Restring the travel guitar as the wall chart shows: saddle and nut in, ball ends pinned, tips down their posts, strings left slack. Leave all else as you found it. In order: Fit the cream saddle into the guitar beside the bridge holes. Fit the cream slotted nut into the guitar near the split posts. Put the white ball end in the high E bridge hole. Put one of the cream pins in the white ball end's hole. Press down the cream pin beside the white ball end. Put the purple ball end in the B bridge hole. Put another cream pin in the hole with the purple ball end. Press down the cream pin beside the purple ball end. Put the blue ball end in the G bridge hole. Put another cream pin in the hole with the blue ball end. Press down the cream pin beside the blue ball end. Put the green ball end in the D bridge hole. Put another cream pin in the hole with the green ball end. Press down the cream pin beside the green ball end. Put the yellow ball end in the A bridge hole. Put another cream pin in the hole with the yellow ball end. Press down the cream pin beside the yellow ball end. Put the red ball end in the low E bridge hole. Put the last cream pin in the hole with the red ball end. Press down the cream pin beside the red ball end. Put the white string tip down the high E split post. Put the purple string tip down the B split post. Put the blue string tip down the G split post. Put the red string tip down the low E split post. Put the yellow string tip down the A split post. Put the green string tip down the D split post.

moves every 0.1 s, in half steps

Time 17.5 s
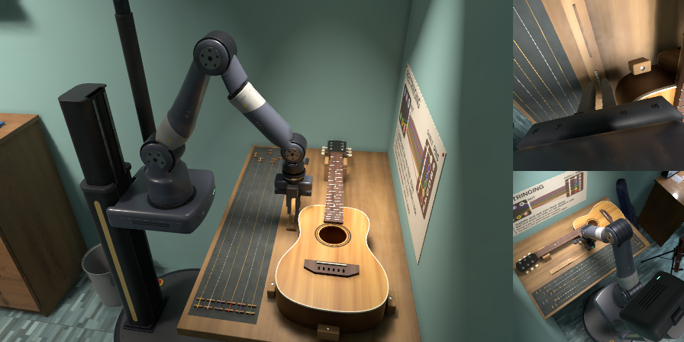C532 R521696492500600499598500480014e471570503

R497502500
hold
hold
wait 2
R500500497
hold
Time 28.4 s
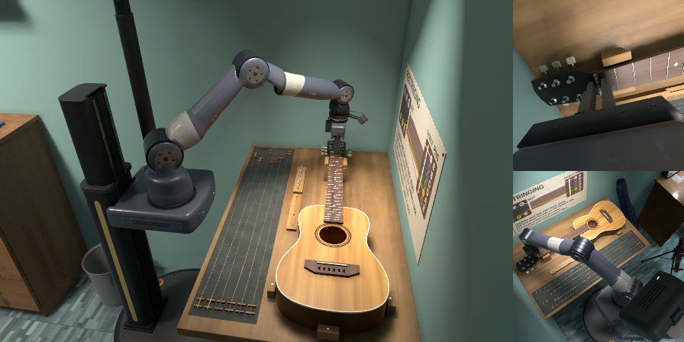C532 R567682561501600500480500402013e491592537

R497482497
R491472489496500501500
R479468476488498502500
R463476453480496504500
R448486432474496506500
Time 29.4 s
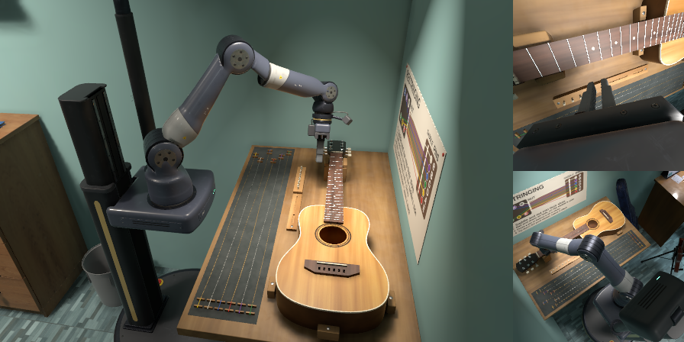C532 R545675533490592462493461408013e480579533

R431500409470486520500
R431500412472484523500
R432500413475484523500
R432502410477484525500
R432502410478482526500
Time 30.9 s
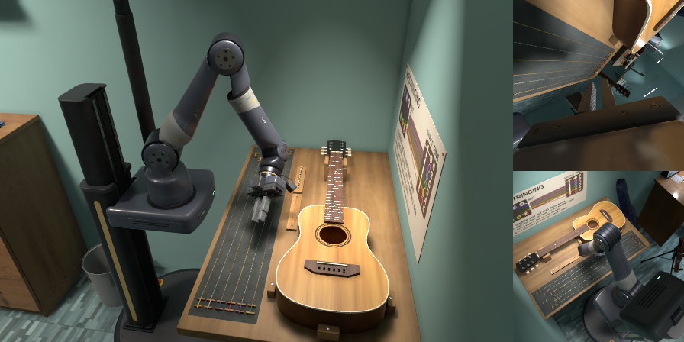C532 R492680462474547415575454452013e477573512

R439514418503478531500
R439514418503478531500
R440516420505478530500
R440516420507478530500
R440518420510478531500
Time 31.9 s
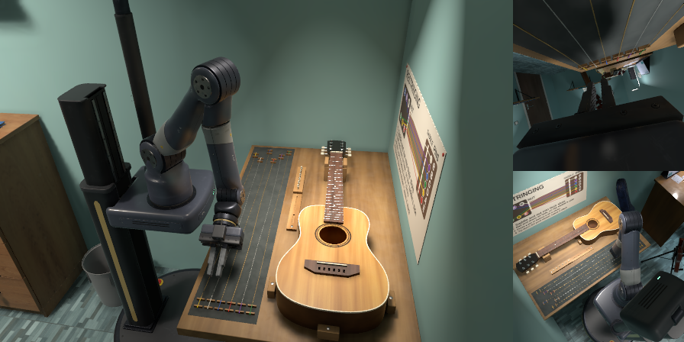C532 R464691423483545413598499480013e472580476

R492522481
R494512490
R499504496
hold
hold
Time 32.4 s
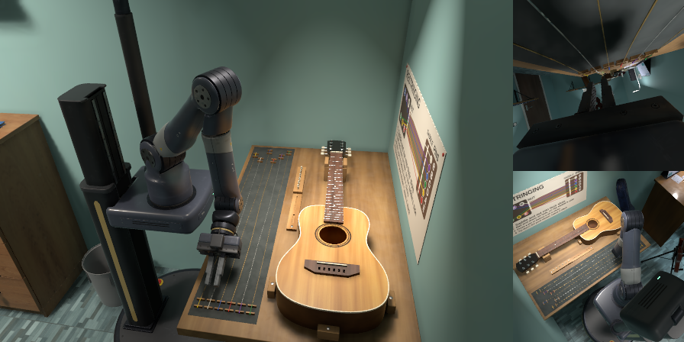C532 R463695420483546413598499481013e473583472

hold
hold
R498500501
R500502503
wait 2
R498502494
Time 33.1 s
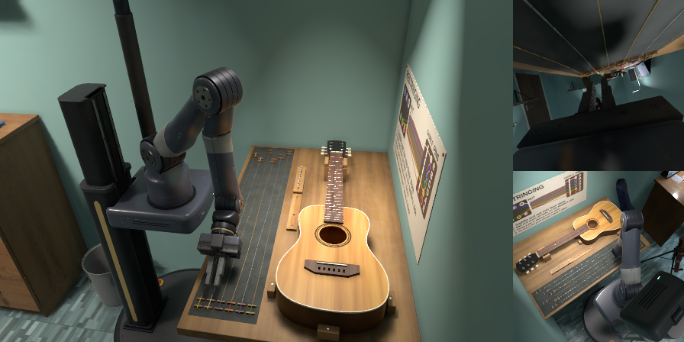C532 R463695420483546413598499480013e473584472

R497506487500500500497
R495512478
R495516473
R494516474
R495514481
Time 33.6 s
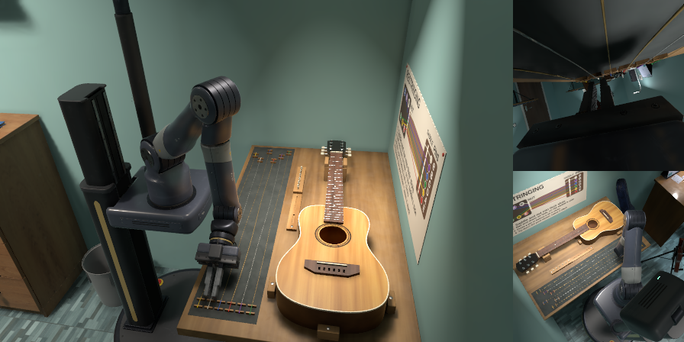C532 R462699414483546413598500480010e472587466

R497510490
R499506496
hold
R500500500
R500500500500500500490
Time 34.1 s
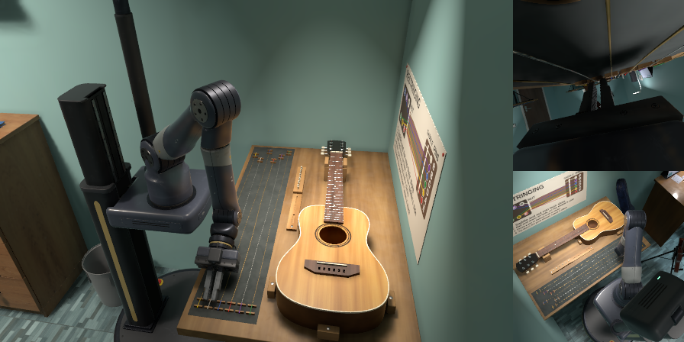C532 R462700412483546413598499480009e472589464

hold
hold
R498498501
hold
hold
hold
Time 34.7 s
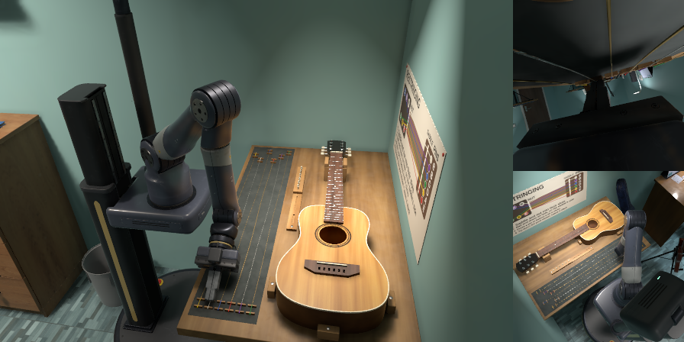C532 R462700412483546413598500480001e472589464

R500494503
R501484504
R505464509505502496500
R512444514509504492500
R517426520514508491500
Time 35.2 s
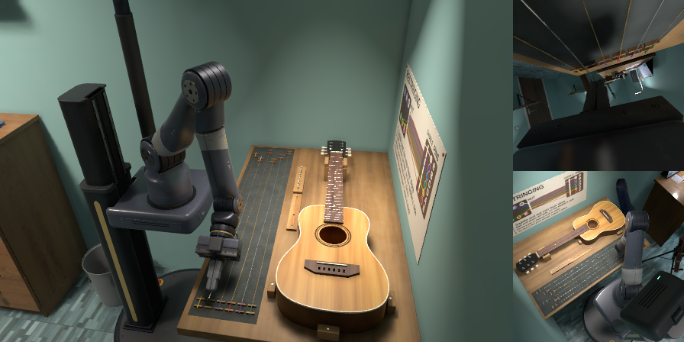C532 R464693414483549415598498479001e467579471

R521414524518510487500
R523408528521510485500
R526406528521510485500
R525408526521510485500
R528408526521510485500
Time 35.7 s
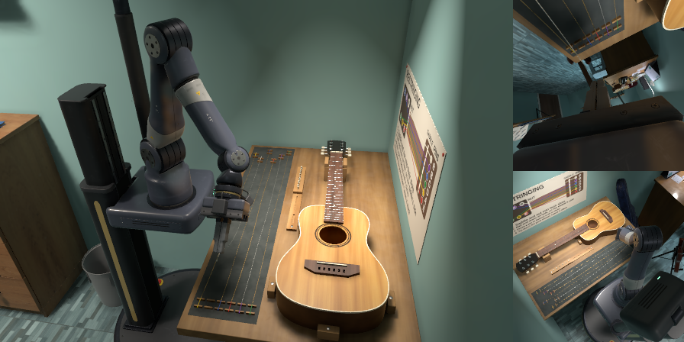C532 R471665422483568428594489467001e443559495

R528408526521510485500
R530414527522510486500
R542430525524512485500
R555450522526512484500
R569472517526514484500
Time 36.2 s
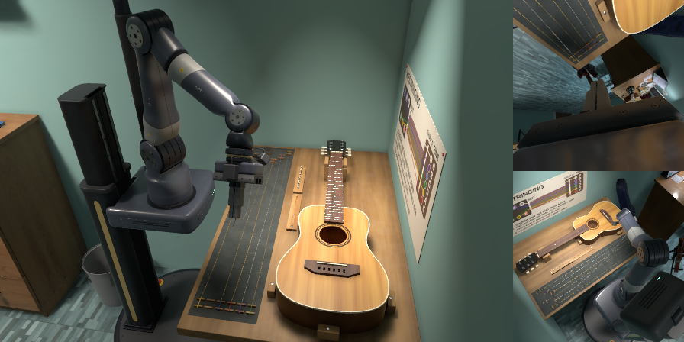C532 R483646429489584447588483455001e430555506

R581488515527514482500
R585496514529514481500
R587494516529514481500
R587494516527514482500
R588494515527514480500
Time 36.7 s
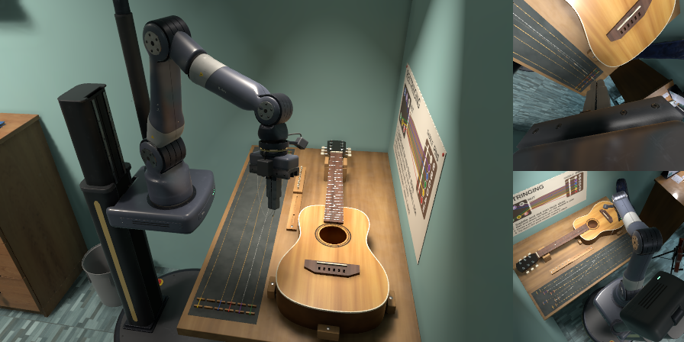C532 R507644434498596471578483439001e442558498

R587494513527514480500
R584496513527514480500
R575510502527514480500
R567528486527514480500
R555548469527514480500
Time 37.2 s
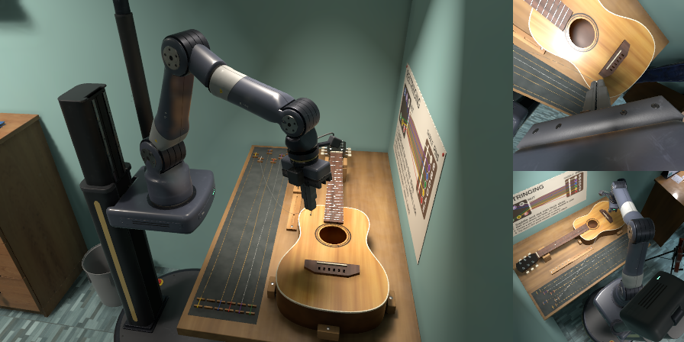C532 R528647434514599496566487426001e454565488

R546564459527514480500
R541570452527514480500
R540570451526514481500
R538568452526514481500
R536566456523512481500
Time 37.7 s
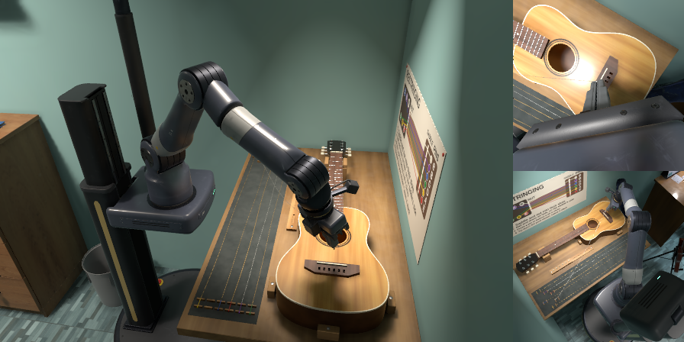C532 R540666421533593518554497416001e465579469

R529556466517510486500
R520544478511506491500
R509528489506502495500
R503516497
R500504500499502498500
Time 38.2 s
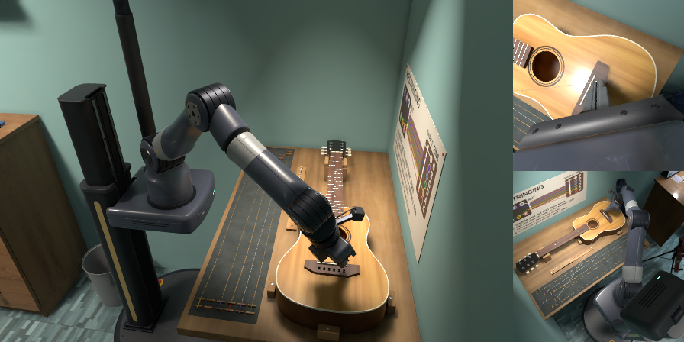C532 R545676417539589524551501414001e469589461

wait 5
R497498503
hold
hold
hold
R498500501
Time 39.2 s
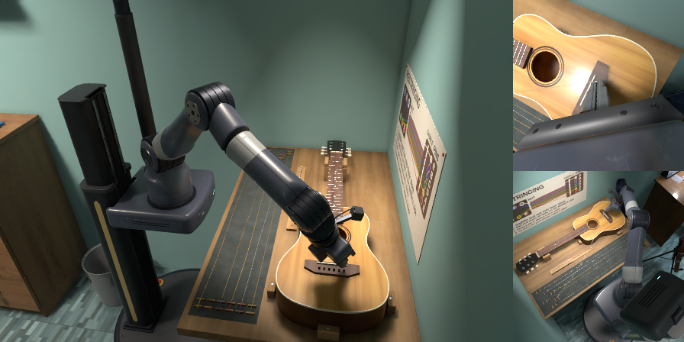C532 R545675417539589523551500414001e469588461

R498504501
R498506501500498500500
R500508500
R500510500
R498510501
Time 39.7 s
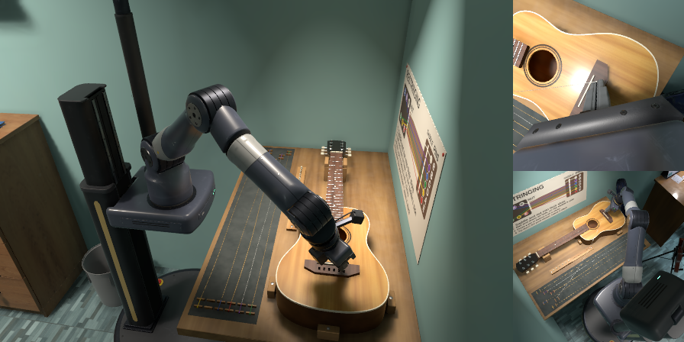C532 R545678417539589523551500414001e470590460

R497508503
R498508501
R498510501
R498512501
R498512501501500502500
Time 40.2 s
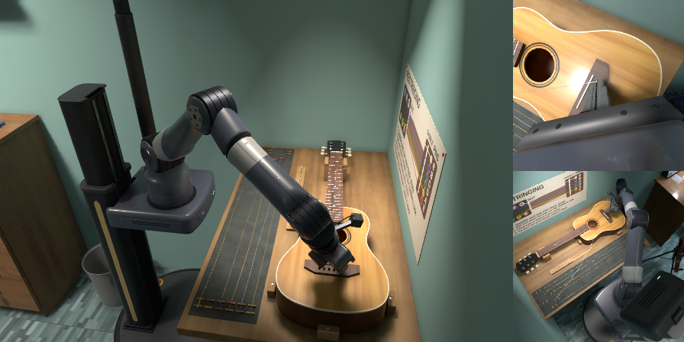C532 R545680417539589523551500414001e470591460

R498512501
R498514501
R498514501
hold
R498508501
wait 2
R500500500500500500500
hold
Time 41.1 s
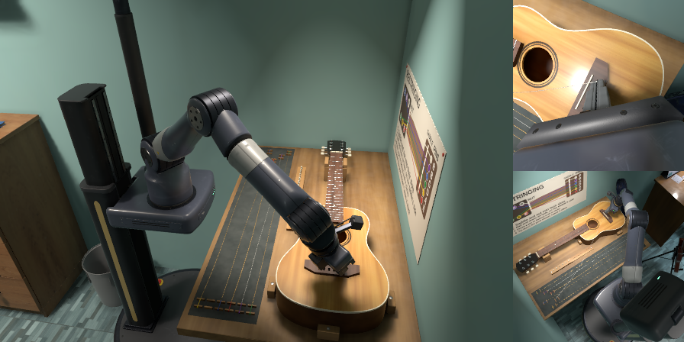C532 R545681417539589524551501414001e471591459

hold
hold
R498498501
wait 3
R498498501500500500510
R498498501500500500507
hold
hold
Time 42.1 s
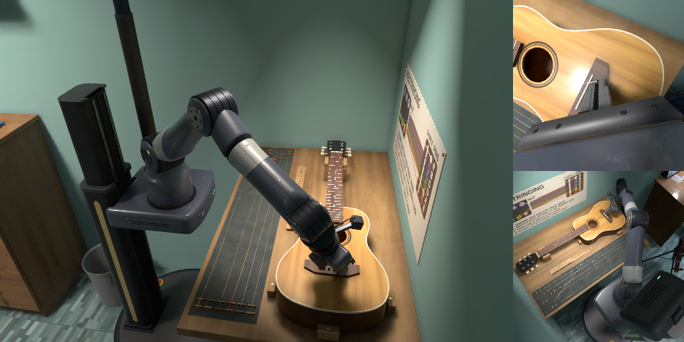C532 R545681417539589524551501414005e471591459

hold
R498496501
R498492501
R498476504498500501500
R498462510498502504510
R498458525495504509500
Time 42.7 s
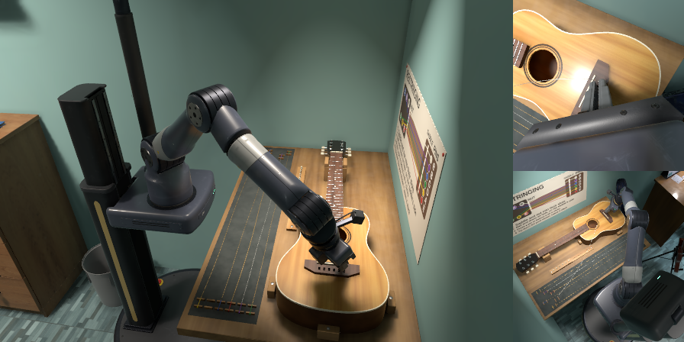C532 R545677418538590523551501414005e470589461

R498466544491504518500
R497472562488504523500
R497480574488506523500
R494488586490506519500
R492498593493504514500
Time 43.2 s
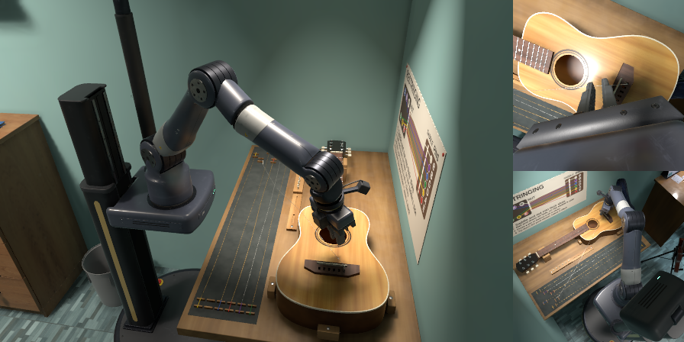C532 R544671433523596513546501411015e470579475

R489504598495502509500
R489508598498502507500
R488510601498502504500
R490510600497500505500
R490510603498500507500
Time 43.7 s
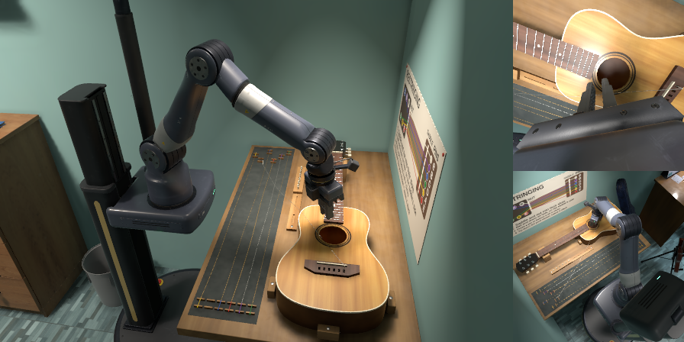C532 R542673460516598509544501410015e468571490

R490510603500502506500
R488510601498502504500
R490510600497500505500
R490510600498502507500
R489510598498502504500
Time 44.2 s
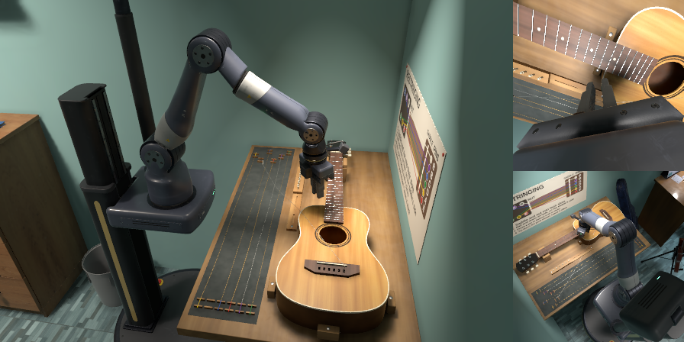C532 R540676491509599505543501410015e467568503

R487510600498502504500
R490510600500500506500
R491510601500500506500
R488510601500502506500
R489510598497502505500
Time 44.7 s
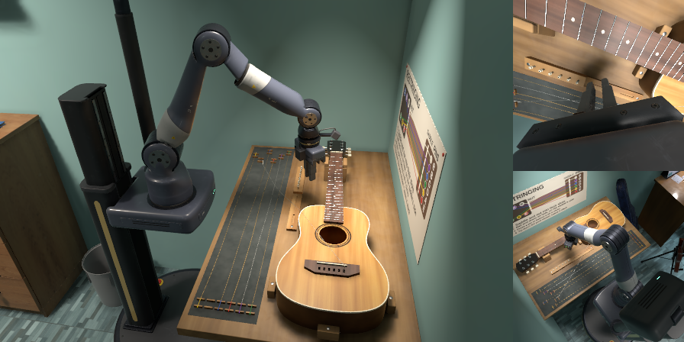C532 R537679519505600503541501409015e468567515

R490510600497502505500
R492510599500502506500
R490510594500500506500
R493514582
R497520571500500503500
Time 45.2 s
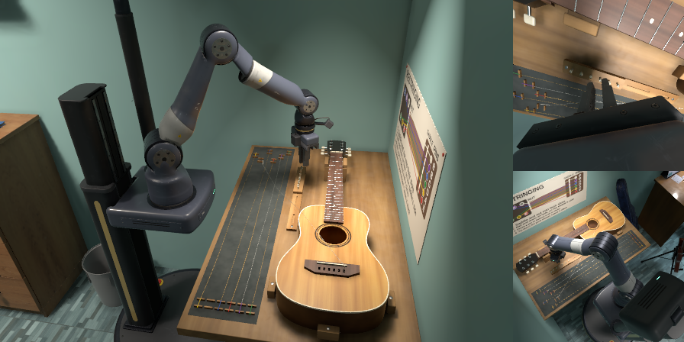C532 R535682544500600500541500409015e471571527

R501526554
R504528541
R504528536
R504526533502500499500
R502520524
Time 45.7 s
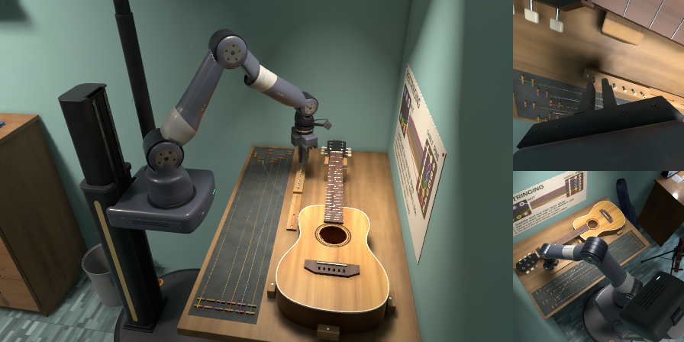C532 R536691558499600500540500408015e476576535

R502510514
R500504506
hold
hold
hold
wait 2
